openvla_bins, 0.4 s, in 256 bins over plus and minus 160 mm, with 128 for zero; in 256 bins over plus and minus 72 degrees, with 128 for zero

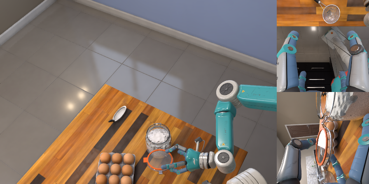R 119 261 1194, -90 5 43, 9 99 8, 46, tips 0 -29 123, 96 0 108, 0 30 123, -96 0 108. L 261 346 854, 8 61 79, -20 -76 61, 126, tips 0 73 123, 73 0 123, 0 -73 123, -73 0 123. Camera 1248, -8 -61 -79

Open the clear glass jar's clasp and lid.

134 130 155 165 118 123 86 128 128 128 128 128 128 128 127 128 128 128 128 128 128 128 128 128 128 255 128 128 128 128 128 128 128 128 128 128 128 128
